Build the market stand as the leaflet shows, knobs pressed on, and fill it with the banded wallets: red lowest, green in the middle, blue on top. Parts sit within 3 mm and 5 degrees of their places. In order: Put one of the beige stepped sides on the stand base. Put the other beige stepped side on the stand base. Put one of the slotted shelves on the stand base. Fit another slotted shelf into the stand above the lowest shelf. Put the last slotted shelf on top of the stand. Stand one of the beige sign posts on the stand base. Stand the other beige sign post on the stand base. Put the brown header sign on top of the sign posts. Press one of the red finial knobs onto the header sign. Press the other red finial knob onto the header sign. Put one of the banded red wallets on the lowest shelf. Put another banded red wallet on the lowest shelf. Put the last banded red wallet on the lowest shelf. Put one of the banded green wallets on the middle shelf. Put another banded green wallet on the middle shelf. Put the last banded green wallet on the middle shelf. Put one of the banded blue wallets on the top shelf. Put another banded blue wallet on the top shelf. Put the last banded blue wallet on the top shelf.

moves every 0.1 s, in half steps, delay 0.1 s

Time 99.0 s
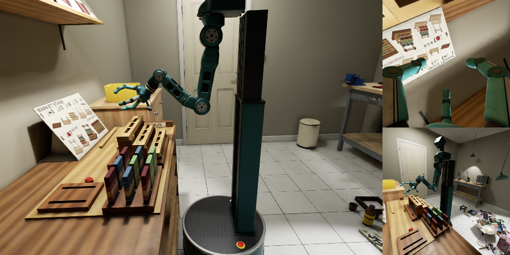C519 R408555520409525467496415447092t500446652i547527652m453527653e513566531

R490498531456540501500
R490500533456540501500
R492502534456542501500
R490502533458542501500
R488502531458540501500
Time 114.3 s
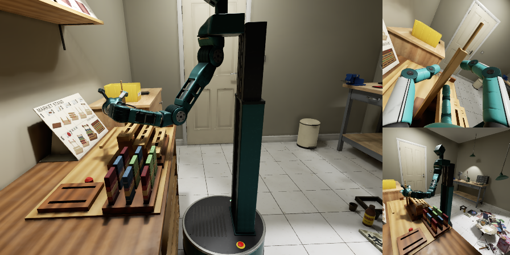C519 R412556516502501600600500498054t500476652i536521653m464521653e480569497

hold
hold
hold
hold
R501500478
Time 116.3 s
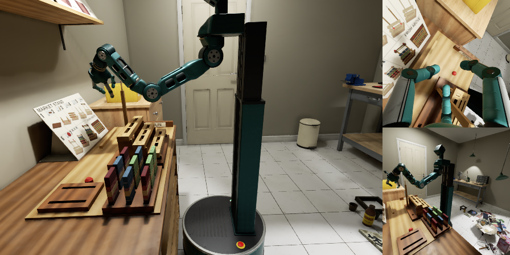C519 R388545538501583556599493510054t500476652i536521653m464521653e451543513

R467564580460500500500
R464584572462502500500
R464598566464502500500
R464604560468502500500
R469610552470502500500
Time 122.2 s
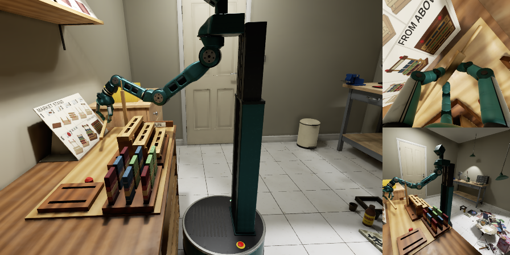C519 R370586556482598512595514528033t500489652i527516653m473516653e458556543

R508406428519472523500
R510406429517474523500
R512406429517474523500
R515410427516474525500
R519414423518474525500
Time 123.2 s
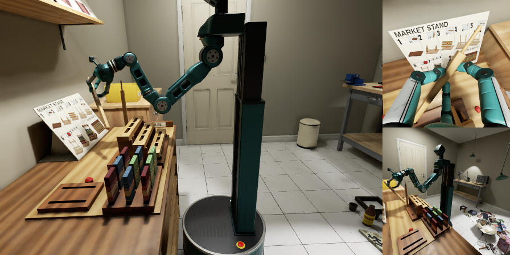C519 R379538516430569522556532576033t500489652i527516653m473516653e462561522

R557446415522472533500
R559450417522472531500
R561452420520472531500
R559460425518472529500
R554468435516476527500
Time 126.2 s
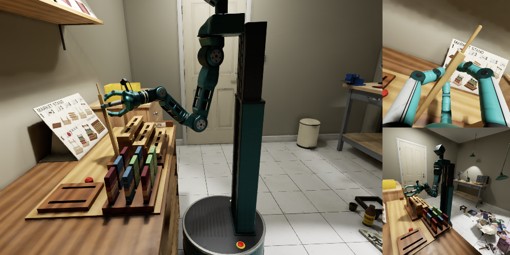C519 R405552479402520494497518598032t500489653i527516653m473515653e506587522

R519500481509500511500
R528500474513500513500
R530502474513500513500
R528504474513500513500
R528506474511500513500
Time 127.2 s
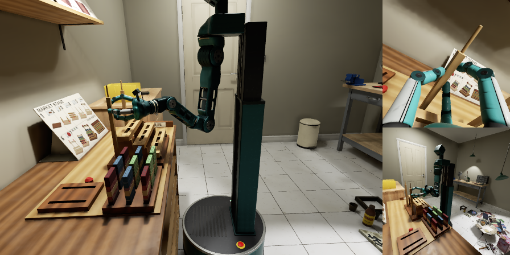C519 R416554468400501495495499600032t500489653i527516653m474515653e516589524

R500510500
R500508500
hold
hold
Rt500502497i508504500m491505500
Rt500492498i510506500
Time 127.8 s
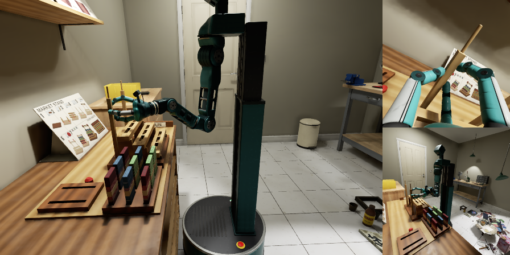C519 R416555468400501496496500600032t500489653i527515653m474515653e517589524

Rt500492498i510506500m491505500
Rt500492498i510506500m490506500
Rt500492501i502501500m497502500
Rt500495502i498499500m500500499
Rt500498502m503498499
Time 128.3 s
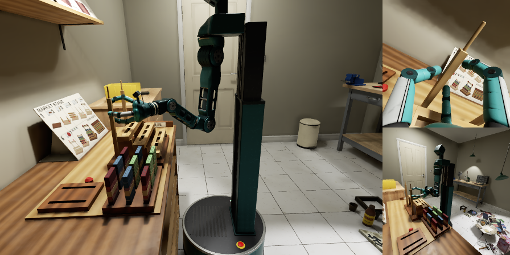C519 R416556468400502495495500600057t500478650i539522653m462522653e517589525

Rm502499500
Ri499499499
hold
hold
hold
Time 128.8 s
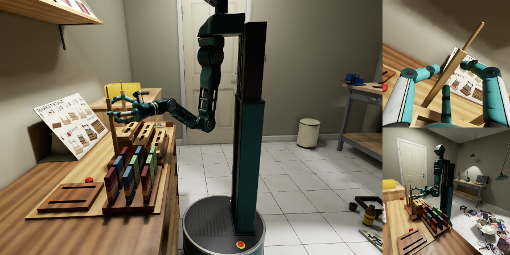C519 R416556468400502495495500600054t500476652i535520652m464521653e517589525

R518500501
R534500502
R538498502
R530498502
R516500501
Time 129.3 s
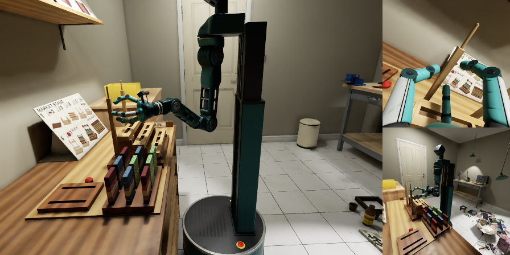C519 R422556468400502495495500600054t500476652i535520652m464521653e520589527

hold
hold
hold
R500494500
R500482500e500484500
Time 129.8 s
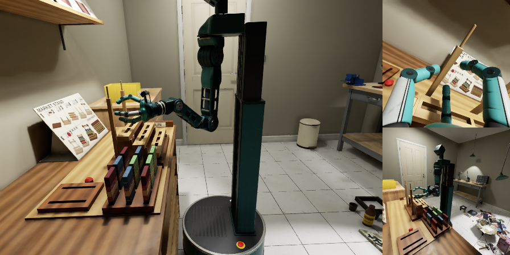C519 R424556469400502495495500600054t500476652i535520652m464521653e521589528

R500470500e502468502
R500462500e502458502
R500454500e498458498
R500446500e494458496
R500452500e496458498
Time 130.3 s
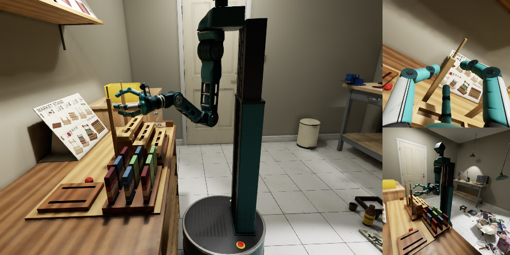C519 R424547469400502495495500600054t500476652i535520652m464521653e521582527

R500458500e500458500
R500460502e502458502
R500458502e500458500
R500460500e500460500
R500460500e500460500
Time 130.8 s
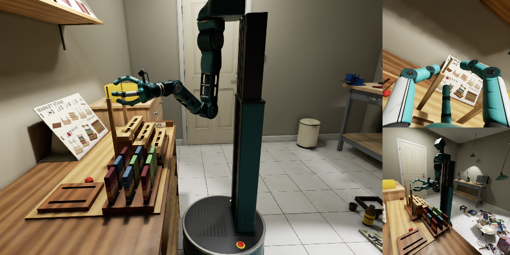C519 R424535469400502495495500600054t500476652i535520652m464521653e521570527

R500458500e500460500
R500460500e502460500
R500462500e502460502
R500460500e500458500
R500458500e500458500
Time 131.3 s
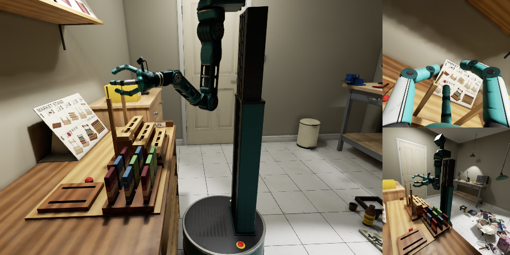C519 R424524469400502495495500600054t500476652i535520652m464521653e521559527

R500458500e500458500
R500460500e502458502
R500464500e504458502
R500472500e506458506
R500482500e504472504
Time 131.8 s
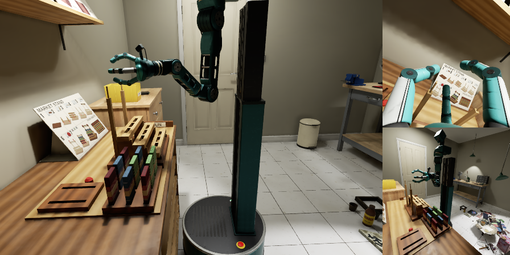C519 R424513469400502495495500600054t500476652i535520652m464521653e521548527

hold
hold
R497496516496504500500t500495500i494497500m506496499
R494496532490506499500t500484500i499499500m501499500
R493500552486510497500t500482500i503502500m497502500
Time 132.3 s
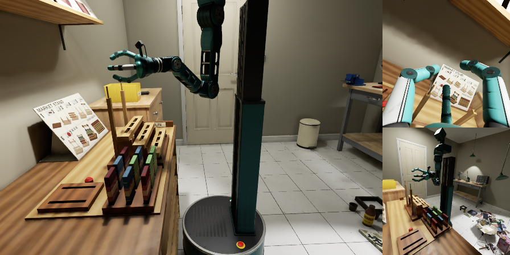C519 R423511470400502496496501600053t500475652i534520652m466520653e522544528

R494504568482514495500
R497504588474518492500
R498506602470520492500
R499510610466524492500
R501516614463526490500
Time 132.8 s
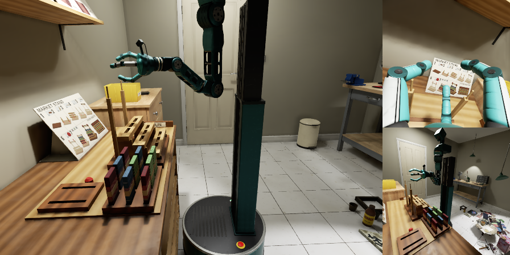C519 R422512490401508509510520597069t500457652i537521652m463521652e529544534

R503524616463528488500
R503532616461528486500
R501544610461528484500
R500554606461530484500
R498566600461530482500
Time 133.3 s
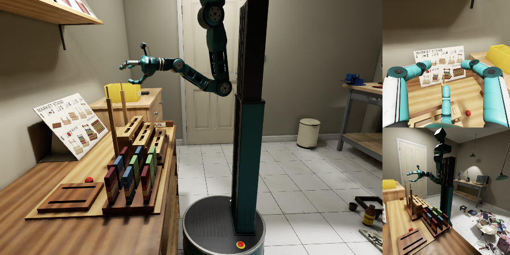C519 R423520521407526526536549579069t500457652i537521652m463521652e540543535

R498574596461530480500
R502580592459530479500
R505582588459528479500
R509586587459528479500
R511588585457528479500
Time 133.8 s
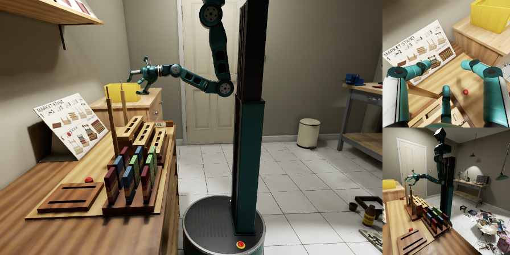C519 R424541546422553533563564544069t500457652i537521652m463522652e542543529

R511590581459528481500
R511590581459528481500
R511592581459528479500
R511590581461528482500
R511588581463528482500
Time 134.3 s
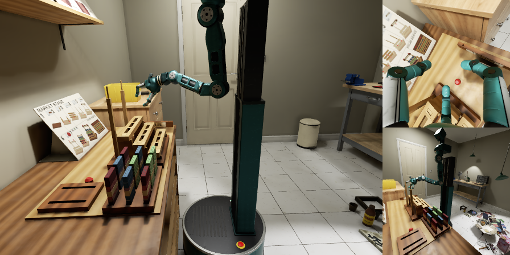C519 R427565568441577524580560500069t500457652i537521652m463522652e534544526

R513586583463528482500
R515580579465526482500
R518572573469522484500
R516562559475518488500
R515552545481514491500
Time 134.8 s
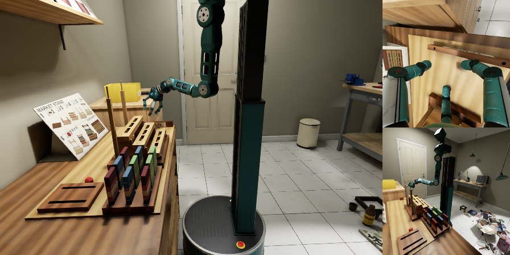C519 R432588589459591507583541463069t500457652i537521652m463522652e520544535

R510542529486510493500
R505530516
R502516506498502498500
hold
hold
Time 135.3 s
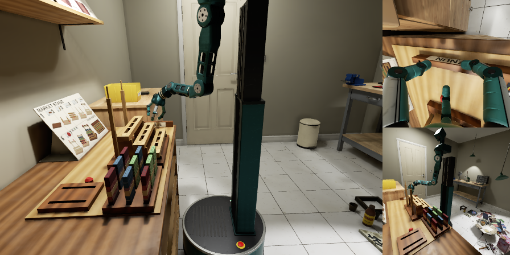C519 R434599596463593499582532452069t500457652i537521652m463522652e515543540

hold
R500516500
R500532500
R500540500
R500538500
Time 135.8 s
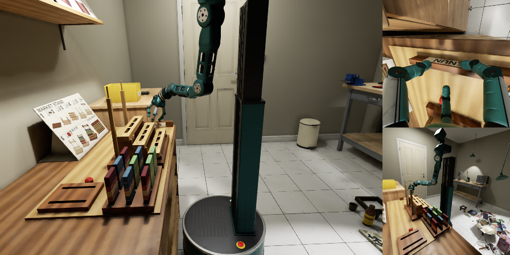C519 R434602596464593499582532452069t500457652i537521652m463522652e515543541

R500530500
R500522500
R500512500
hold
hold
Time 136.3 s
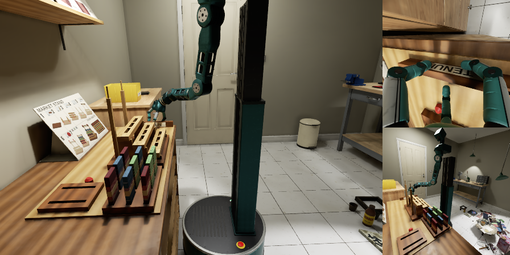C519 R434609596464593499582532452069t500457652i537521652m463522652e514543542

Rt500509500i492495500m509495500
Rt500514500i491495500m506496502
Ri491495500m509495500
Ri494497500m510494499
Rm511493498
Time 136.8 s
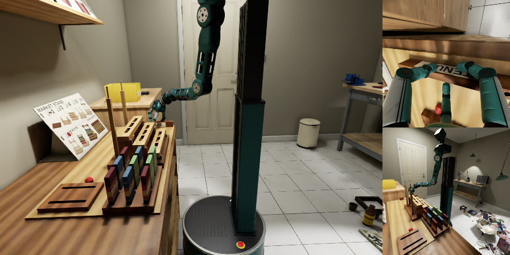C519 R434609596463593499582532452048t500470652i528516652m471517653e514543542

Rm511494498
Ri497498500m510494498
R500500500i496498500m510494497
Ri495497500m510494497
Rm510494496
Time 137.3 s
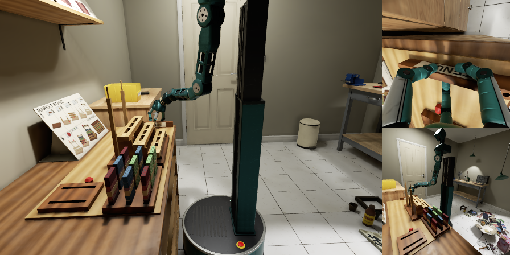C519 R434609596464593499582532452034t500471652i525515653m485509651e514543542

Ri496498499m511494496
Ri497498498
Rt500502501i497498497m507496500
Ri498499497m513493493
Rt500503500i498499497
Rt500503499
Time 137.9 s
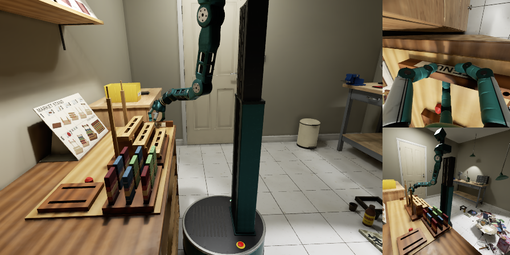C519 R434609596463593499582532452033t500470654i525515652m487508652e514543542

Rt500503497i498499499
Rt500503497i497498501
Rt500503496i496498502
hold
hold
hold
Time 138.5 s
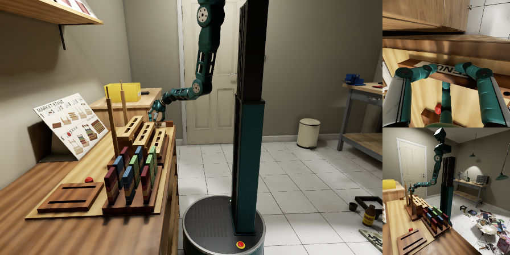C519 R434609596464593499582532452033t500470650i525515653m487508652e514543542

R498478498
R496456492500496502500
R489440477500488502500
R480434461500482502500
R471426446502474502500
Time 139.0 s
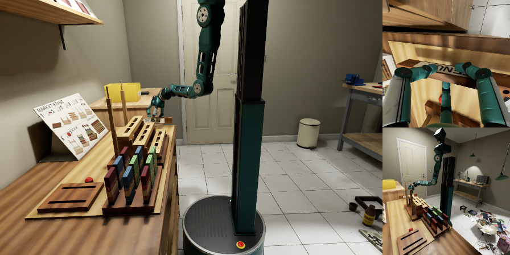C519 R432599593463593498584533457033t500471650i525515654m487508652e515543540

R468420434502466504500
R466418426502464504500
R465418422500462504500
R463414422500462504500
R465412424500462504500
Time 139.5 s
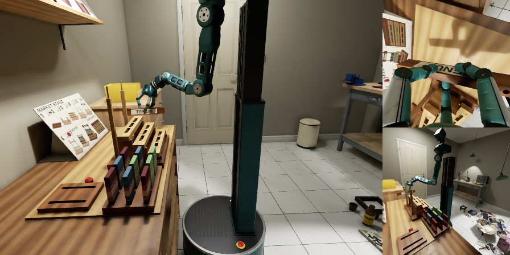C519 R424578573462592488592536485033t500471650i525515654m487508652e514543539

R465412424498462504500
R464410426498464504500
R466408428500464504500
R466406432500466504500
R468404434500466504500
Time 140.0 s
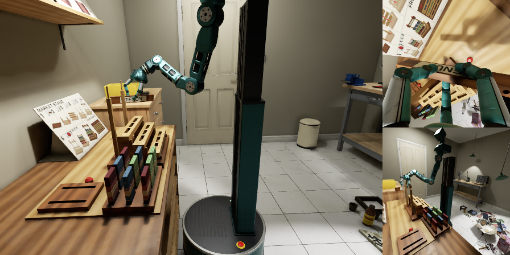C519 R415554553465591476591539516033t500471650i525515654m487508652e503541543

R470402434502466504500
R472404432502468504500
R476406428502468502500
R481412421502464500500
R487420413502462500500
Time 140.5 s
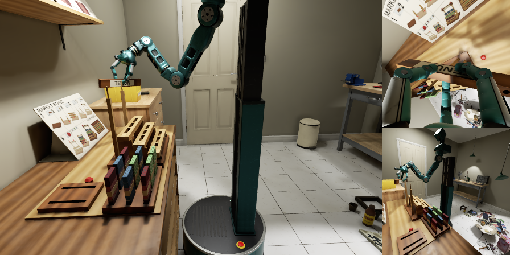C519 R407529534471591469580540544033t500471650i525515654m487508652e483532546

R498432402502460498500
R506444396502460494500
R514458399502460492500
R518470405500462492500
R521484417500468492500
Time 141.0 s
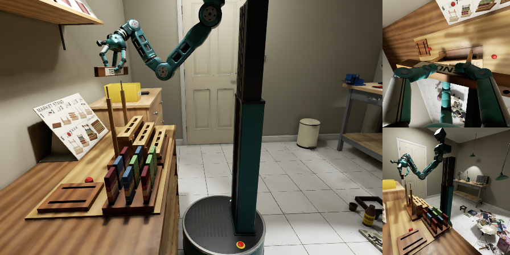C519 R409514508488592464560536571033t500471650i525515654m487508652e466521539

R520496433500474492500
R517510455500482494500
R512520473500488496500
R507528488
R500526498
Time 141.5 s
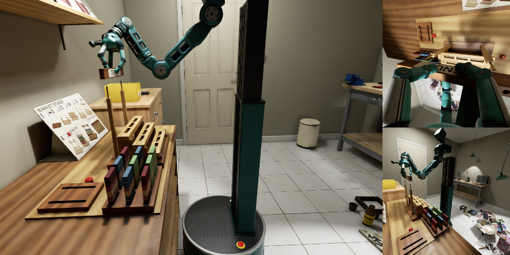C519 R413515494501593464548532582033t500471650i525515654m487508652e463518530

R500518500
hold
hold
hold
R500504502504500502500
R500508502508500502500
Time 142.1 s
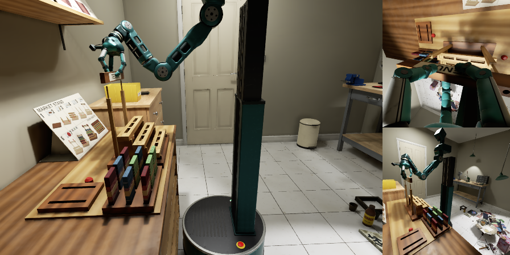C519 R413519494500593464548532582033t500471650i525515654m487508652e465520530

R500508502
R500506500
R500508500
R500508500
R500510500
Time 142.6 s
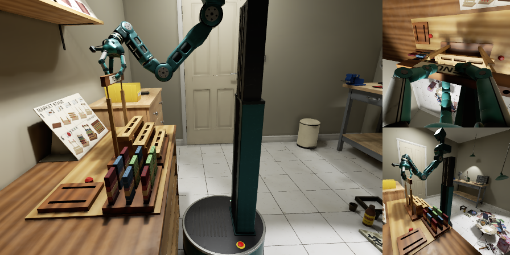C519 R413521494499594467548530583033t500471650i525515654m487508652e466521529

R500510500
R500510500
R500510500
hold
hold
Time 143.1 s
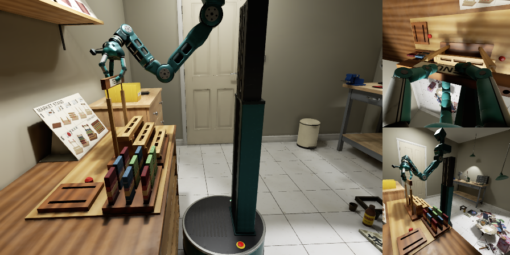C519 R413524494499594467548530583033t500471650i525515654m487508652e467522529

hold
R500514500
R500528500
R502534500
R500530502
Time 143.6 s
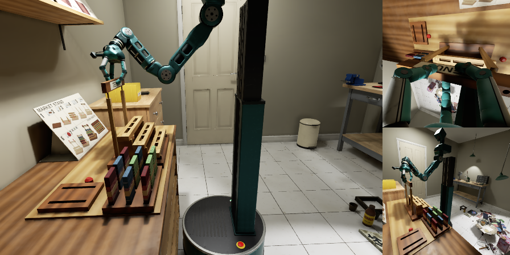C519 R413528494499594466548530583033t500471650i525515654m487508652e469524529

R500528502
R500522500
R502512500
hold
R500500500
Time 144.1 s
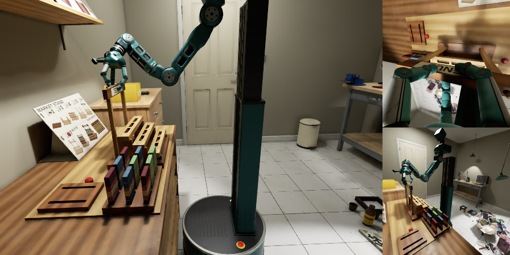C519 R413534494499594467548530583033t500471650i525515654m487508652e472527530

hold
Rt500490500i510506500m495503499
Rt500484500m494504499
Rt500483500i510506500m494504499
Rt500491501i510506500m492504500
Rt500499502i505503499m490506501
Rt500503502i502501499m489506502
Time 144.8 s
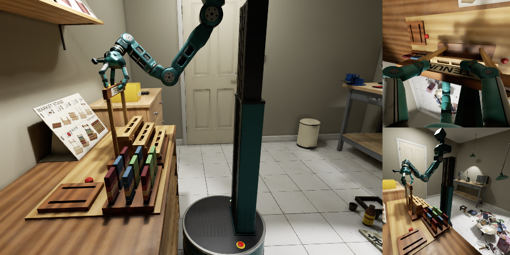C519 R413534494499594467548530583058t500453650i537521654m480512650e472527530

Rm488507502
Rm488507501
hold
Rt500499500
hold
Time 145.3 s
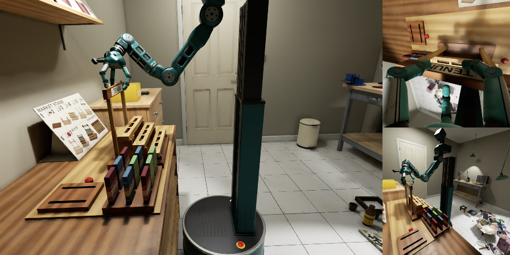C519 R413534494499594467548530583071t500456652i539522653m463521653e472527530

hold
hold
R500480500t500505500i494497499m505497500
R500458500t500511500i490494499m510494500
R500450504t500512500i489494500m510494500
R497456512502502500500t500503500i495497499m504497499
